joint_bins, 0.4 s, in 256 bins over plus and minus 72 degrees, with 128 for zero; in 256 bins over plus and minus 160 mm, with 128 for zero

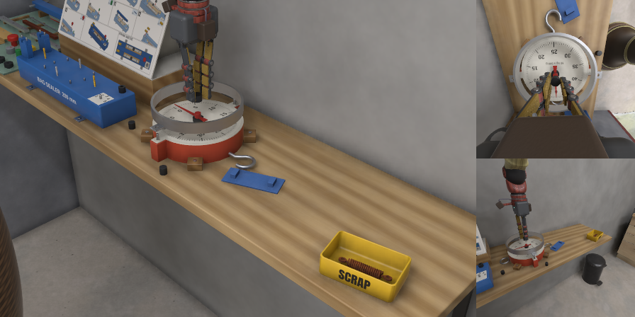R joints 8 30 30 75 0 46 92, 679 -87 123, -1 0 -100, -98 17 1, 20. Torso joints 313. Camera -236 -845 723, 68 48 -55, 58 -82 0

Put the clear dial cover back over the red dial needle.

128 129 128 128 128 127 128 1 128
